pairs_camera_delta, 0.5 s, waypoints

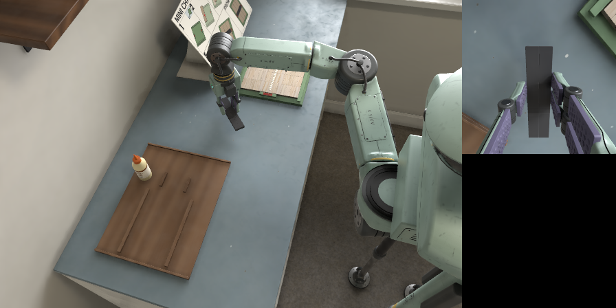R -7 -154 1241, 9 53 84, 91 -39 16, 31. Base. Camera 1031, -8 -53 -84

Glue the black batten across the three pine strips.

position x=+117 y=-118 z=+61 rotation rx=+2.8 ry=+16.8 rz=+26.0 grip=-5 | base forward=+0 left=+0 turn_left=+0.0
